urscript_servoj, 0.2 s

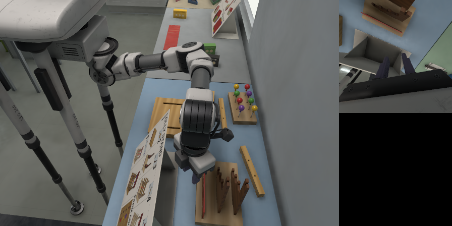R joints 0 107 79 85 74 102 51, 627 -386 283, 0 -1 -100, 66 -75 0, 34. Torso joints 679. Base. Camera 632 -722 856, -13 69 -71, 98 18 -1
servoj([0.0038, 1.8696, 1.3790, 1.4764, 1.2838, 1.7761, 0.8824])
rq_move(176)
set_torso([0.679])
set_base([0.000, 0.000, 0.0000])

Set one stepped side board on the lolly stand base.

servoj([-0.0070, 1.8741, 1.4044, 1.4270, 1.2969, 1.7644, 0.7840])
rq_move(177)
